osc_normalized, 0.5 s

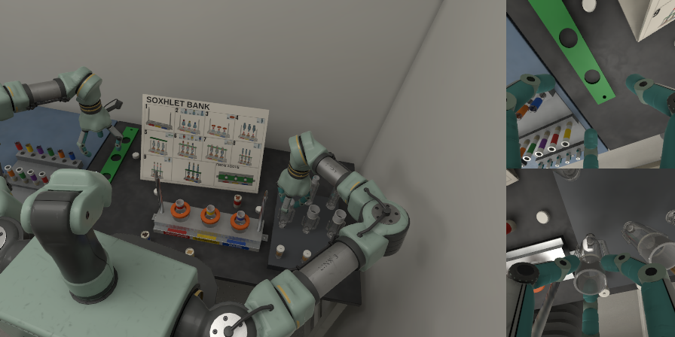R 534 -232 148, 0 0 -100, -58 -81 0, 28, tips 0 -22 146, 19 11 146, -19 11 146. L 526 401 148, 0 0 -100, 19 -98 0, 87, tips 0 52 146, 45 -26 146, -45 -26 146. Base. Camera -136 -253 1008, 66 14 -74, 32 -94 10

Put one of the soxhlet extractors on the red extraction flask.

[0.037, 0.184, 0.513, 0.000, 0.000, 0.000, 0.82, 0.000, 0.000, 0.000, 0.000, 0.000, 0.000, 0.000, 0.000, 0.000, 0.000, -0.002, 0.001, 0.000, 0.000, 0.000, -0.24, 0.000, 0.000, 0.000, 0.000, 0.000, 0.000, 0.000, 0.000, 0.000, 0.000, 0.000, 0.000]
